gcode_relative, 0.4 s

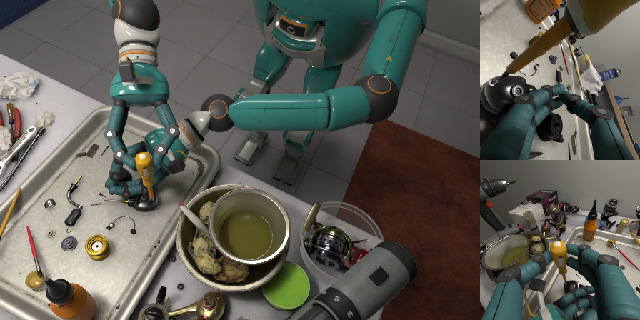R 785 -21 905, 71 51 -48, 55 -83 -7, 17, tips 0 -18 145, 12 15 146, -12 16 146. L 796 -94 782, 81 -46 -35, 1 -60 80, 0, tips 0 7 145, 12 -1 145, -12 -2 146. Camera 1026 223 1375, -55 -20 -81, -46 88 9

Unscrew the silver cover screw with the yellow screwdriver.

T1 G91 G1 X-0.1 Y0.0 Z-4.2 A0.0 B0.0 C-15.8 S1.7
T1 M100 (middle) 0.0 -0.5 -0.5
